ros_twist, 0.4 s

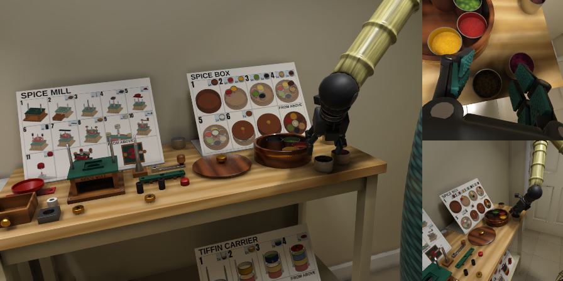R 564 -274 72, 44 -42 -79, -70 -71 -1, 66. Camera -13 548 426, 77 -56 -31, -61 -79 -7

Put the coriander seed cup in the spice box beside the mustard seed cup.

twist: {linear: {x: -0.001, y: 0.000, z: -0.032}, angular: {x: 0.00, y: 0.00, z: 0.00}}
gripper: {position: 0.066}
